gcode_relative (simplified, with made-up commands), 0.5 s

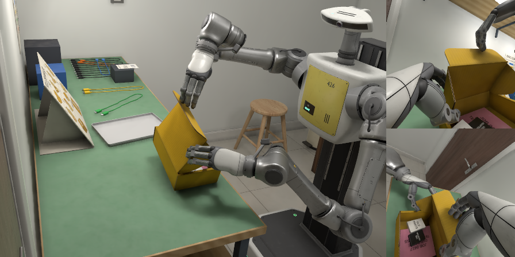R 655 14 1081, 10 -14 -98, 64 77 -5, 70, tips 12 8 134, 24 94 135, 6 94 135, -11 92 131. L 669 121 929, 33 -83 -46, -87 -8 -49, 56, tips 14 -21 134, 25 -94 135, 7 -93 136, -11 -86 132. Base. Camera 1098 1002 1510, -37 -82 -44, -92 38 7

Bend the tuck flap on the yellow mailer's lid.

T1 G91 G1 X14.6 Y27.7 Z-19.8 A3.1 B4.7 C-19.4 S69.9
T1 M100 (ring) 0.0 2.0 -0.1
T2 G91 G1 X-1.1 Y-0.6 Z-1.0 A0.0 B-1.0 C-0.1 S40.9
T2 M100 (thumb) -0.6 -1.4 0.6
T2 M100 (ring) 0.0 -1.2 -0.5
